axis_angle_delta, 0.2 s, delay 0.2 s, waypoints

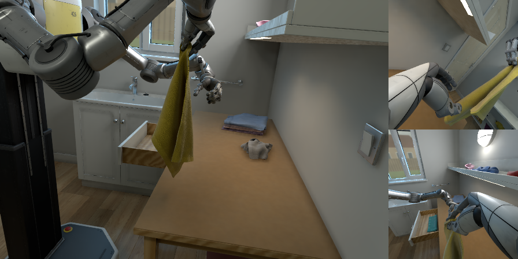R 587 -91 1332, -48 42 -77, 51 85 14, 0, tips 18 45 134, 27 57 136, 4 52 136, -11 46 129. L 638 87 1151, -39 -86 -34, -91 42 0, 43, tips 14 -21 134, 24 -80 135, 6 -80 135, -12 -81 131. Base. Camera 729 -947 1363, -10 94 -33, 99 14 8

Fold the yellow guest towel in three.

right position: 0.0 0.0 0.0; rotation: 0.03 -0.01 -1.00 0.8; thumb: 0.5 3.3 -1.8; index: -0.7 -2.1 -1.0; middle: 0.2 -1.1 -0.6; ring: 0.0 0.0 0.0
left position: 0.0 0.0 0.0; rotation: 0.80 -0.28 0.53 0.3; gripper: 4.3; thumb: 0.0 0.0 0.0; index: 0.0 0.0 0.0; middle: 0.0 0.0 -0.1; ring: 0.0 0.0 0.0
base: -0.1 0.0 0.0
